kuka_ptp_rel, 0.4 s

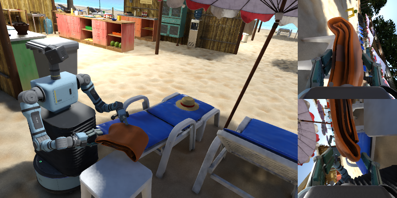R joints 23 8 100 76 -86 38, 450 -38 661, 24 93 -29, -11 -27 -96, 79. L joints 11 20 112 53 -52 53, 523 172 655, 81 -52 -26, 12 -30 95, 83. Torso joints 8. Camera 1223 -721 1473, -46 76 -46, 83 55 7

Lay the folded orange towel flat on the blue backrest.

R: PTP_REL {A1 11.32, A2 -5.03, A3 -18.54, A4 1.30, A5 -12.01, A6 -11.20}
R: GRIP(69.5)
L: PTP_REL {A1 -14.76, A2 4.00, A3 17.06, A4 -24.99, A5 5.70, A6 26.85}
L: GRIP(72.8)
